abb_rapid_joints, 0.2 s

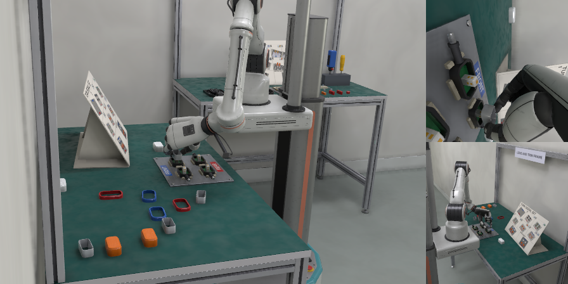R joints -60 42 113 -84 84 65, 419 220 857, -4 -79 -61, 100 -4 -2, 12, tips 22 42 176, 22 88 178, 10 64 89, -15 61 80, -31 59 72. Torso joints 568. Base. Camera 858 1889 1459, -31 -90 -31, -95 31 4
MoveAbsJ [-60.3,42.3,112.6,-84.1,83.9,64.7], vmax, fine, tool0;
g_MoveTo 11.9;
Set_thumb [21.7,42.4,176.5];
Set_index [22.3,87.5,177.9];
Set_middle [9.5,63.7,88.7];
Set_ring [-14.6,60.5,79.7];
Set_little [-31.2,59.3,72.5];
Set_torso [567.9];
Set_base [0.0,0.0,0.0];

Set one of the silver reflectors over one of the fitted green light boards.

MoveAbsJ [-60.3,44.3,112.1,-84.2,82.9,66.5], vmax, fine, tool0;
g_MoveTo 0.0;
Set_thumb [22.5,49.7,174.3];
Set_index [23.2,80.7,176.0];
Set_middle [9.4,63.4,89.1];
Set_ring [-14.9,61.0,79.4];
Set_little [-30.4,58.7,73.0];
Set_base [0.0,-0.1,0.0];
